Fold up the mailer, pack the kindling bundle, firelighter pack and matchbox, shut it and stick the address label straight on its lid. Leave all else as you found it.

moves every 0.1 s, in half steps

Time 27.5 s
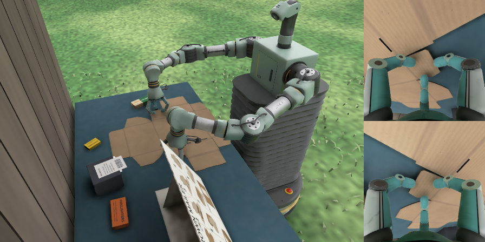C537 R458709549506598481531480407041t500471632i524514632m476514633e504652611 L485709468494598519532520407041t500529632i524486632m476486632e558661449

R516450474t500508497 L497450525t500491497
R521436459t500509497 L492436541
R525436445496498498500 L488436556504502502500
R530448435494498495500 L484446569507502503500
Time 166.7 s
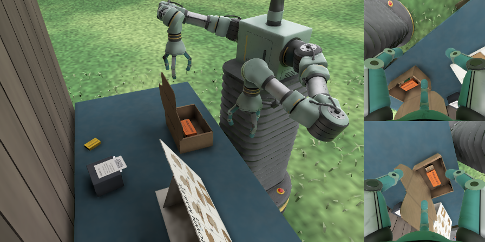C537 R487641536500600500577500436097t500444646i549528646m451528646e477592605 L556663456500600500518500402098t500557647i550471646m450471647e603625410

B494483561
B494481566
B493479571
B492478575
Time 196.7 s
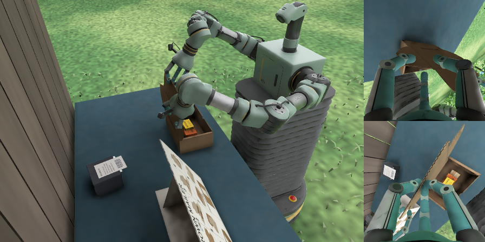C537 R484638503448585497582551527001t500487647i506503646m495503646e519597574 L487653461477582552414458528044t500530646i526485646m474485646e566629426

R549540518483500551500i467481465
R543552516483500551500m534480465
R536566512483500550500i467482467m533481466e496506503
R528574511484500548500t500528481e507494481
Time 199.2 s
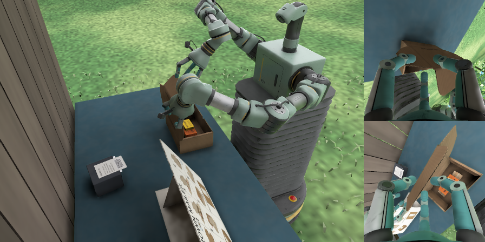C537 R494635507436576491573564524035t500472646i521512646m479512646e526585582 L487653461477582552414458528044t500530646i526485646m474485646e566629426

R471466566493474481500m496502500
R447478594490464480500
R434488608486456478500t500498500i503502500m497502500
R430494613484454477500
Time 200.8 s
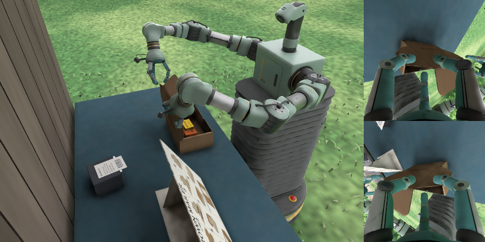C537 R465653534511583445552543574044t500470647i526515646m474515646e510620613 L487653461477582552414458528044t500530646i526485646m474485646e567629426

hold
hold
R504498497 L503500499
R504498497
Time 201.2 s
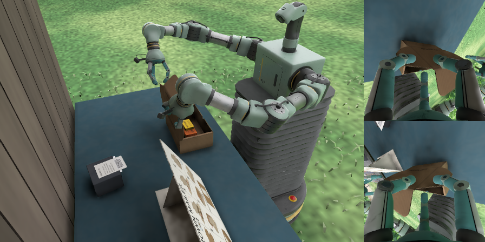C537 R464653533511583445553542574044t500470647i526515646m474515646e510620612 L487653461477582552414458528044t500530646i526485646m474485646e566629426

L504500500
hold
hold
hold
R509520500512518499500 L509520504491484496500
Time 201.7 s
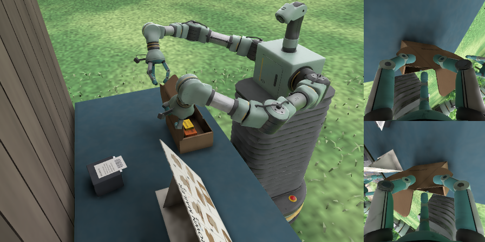C537 R464653533510583445553543574044t500470647i526515646m474515646e510620612 L487653461477582552414458528044t500530646i526485646m474485646e567630426

R513540500521536497500 L514538509482466487500
R515538500527548490500 L516538508482454478500
R513520501525550483500 L513520506489450473500
R512506503524552476500 L512508503496450467500e478490523
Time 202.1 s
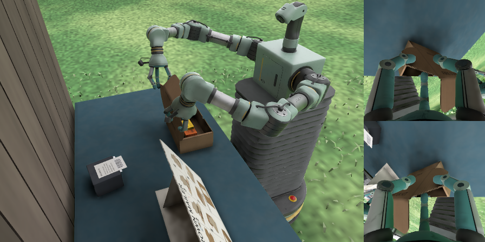C537 R466659533503589455572529563044t500470647i526515646m474515646e510619613 L489659461476589538405471509044t500530646i526485646m474485646e568631425

R512502503522550473500 L509502504498450466500
R514502504519550469500 L513502506502450463500
R516500503513548467500 L514500507508452464500
R519502502508548464500 L518502508514454465500
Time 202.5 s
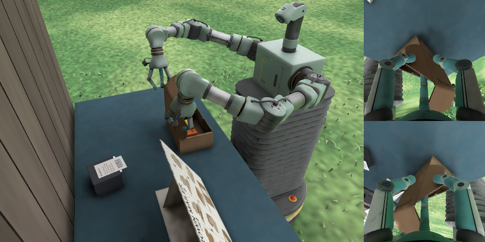C537 R468660534508593465592507539045t500470647i527514646m474516647e510616608 L491661462486593533403493479045t500530646i527486647m474484646e565629428

R521502503503546461500i499502500 L518500508520454467500m500502500
R522502501499544460500i498503500 L519502511524454467500i498497500
R522502501495544458500m499498500 L518502513528456469500i497497500m500503500
R521502499491544458500i497504500 L516504514531456471500i497496500m500504500
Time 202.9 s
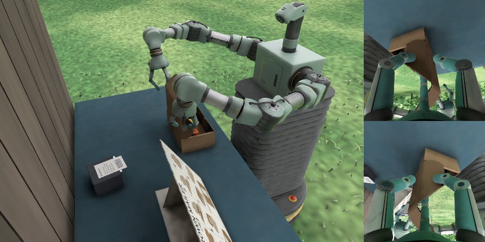C537 R471661535520590462598483512045t500470647i528513646m474517647e509618607 L494661464494590543413517453045t500530646i528487647m474483647e564631429

R521504497486544458500m499497500 L516504514534456474500i496496500
R522502495482542463500 L515504516538458480500
R522502495475540468500t500497500i499505500m496499500 L517504517540460490500t500503500i499495500m497501500
R520498496463534485500i500506501 L515500516540466510500i500495500m497500500
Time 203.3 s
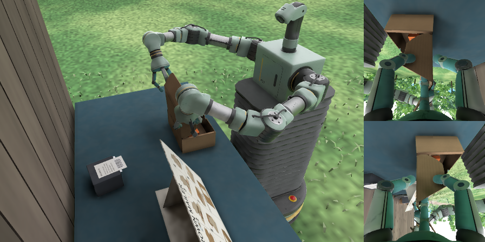C537 R475662533528579446591460490044t500470647i526514646m474515647e509626614 L496662467492579561431540439044t500530646i526485647m474486647e567640424

R516494499453530500500t500498500m496500500e520564593 L513494510538470527500t500502500i500495500m497499500
R514490502447528509500m497500500 L513490506538472537500i500496500m497499500e561616464
R510490507447528510500t500497500i503506500m495502500 L513490500537472539500t500503500i502495500m496498500
R507494510456536504500 L511494494534464527500i502495500m496498500
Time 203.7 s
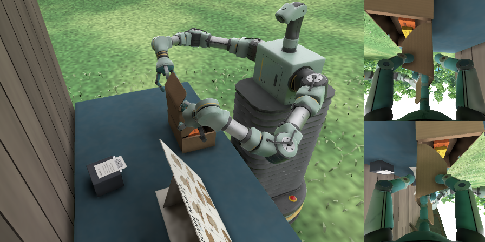C537 R477661533515559421590458486052t500467647i529518647m469516647e514638632 L497661469466559573435542437051t500533646i529483647m469484647e578660417

R503498512466544493500 L509498491532456513500m498498499
R504500511475550482500i501503500m501501500 L511500492530452501500i501497500m500499500
R502502510482550478500t500496500i503504500m499503500 L511502492528450491500t500504500i503496500m498497500
R500502509492548474500i503503500 L508504493522452482500i504496500
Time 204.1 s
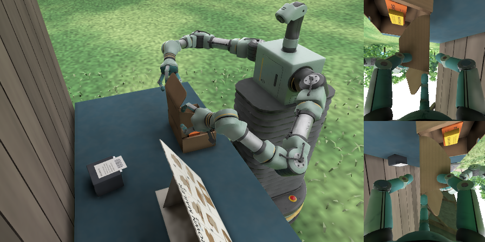C537 R476661535494544411580448469058t500464647i532520647m468518647e521644644 L498661467443544570453552429057t500536646i532480647m468482647e589674415

R499502506504544469500t500496500i504503500m498502500 L503504493515456472500t500505500i505495500m497498500
R497502505513540467500t500496500i505504499m496502500 L499504493507462466500t500504500i506495500m497498500
R495502502521534465500t500496500i505504499 L496502494503466461500t500504500i506495500m496498500
R494502499525524470500t500495500i507505499m495503500 L495502496498476462500t500505500i507495500m496497500
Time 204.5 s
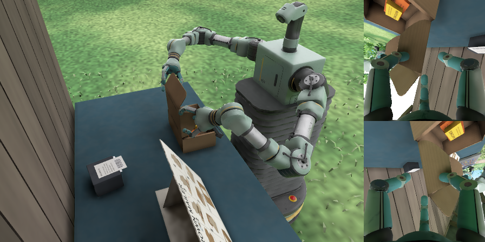C537 R475662536481552417558437448068t500459647i537522646m464520647e522638646 L498662465437552557483563424068t500541646i537477646m464480647e589672414

R493502497526512472500t500496500 L494502499495488463500i506496500m496497500
R492502494527504475500t500494500i507505500m495503500 L491502500492498465500t500506500i508495500m495497500
R493502490526496477500 L489502504491504467500i507496500
R494502484528482482500t500495500i507505501m495503500 L485500508487518472500t500505500i508496500m495498500
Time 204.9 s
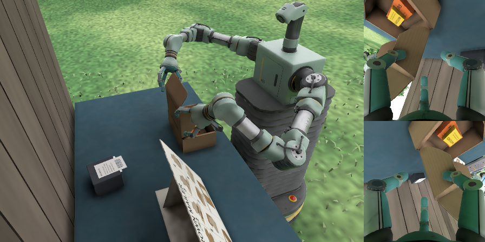C537 R474663536487567427545439435080t500453647i544526646m460523647e518631638 L496663464448567552500561421081t500547646i544474646m459476647e583662414

R496498476529466489500 L482498516483534475500m497498500
R499494469530454496500 L480494524476546480500
R503492466530452503500t500499500 L484492525474546485500i501498500
R506492474520464505500i500501500 L491492520481532493500i499499500
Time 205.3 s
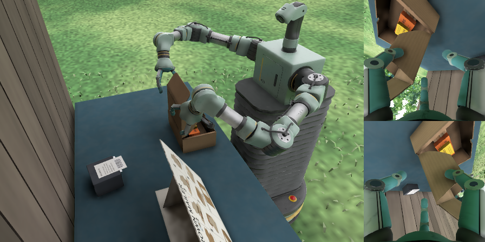C537 R473663531506580440559449437088t500450647i548528646m457525647e512625623 L493663468471580553488551415088t500550646i549473646m457475647e571648421

Ri499501501 L499494511490516498500i498499500
R506496496i498501501 Li496499500
Ri497501501 Li496499501
Ri497501500 Li496499501
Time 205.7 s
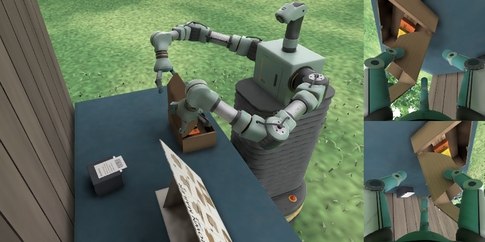C537 R473663530509582444564452440087t500450647i547526647m456525647e511623619 L493663469476583551482548414087t500550646i548474646m457475647e569645423

R504498497502498501500i497501500 L501498503499502502500i495499501
R515498487506480507500 L505498513491520505500
R526498477508460515500i497501500 L508498526485540508500i496500500
R533500476509454518500 L512500530483546508500i496500500
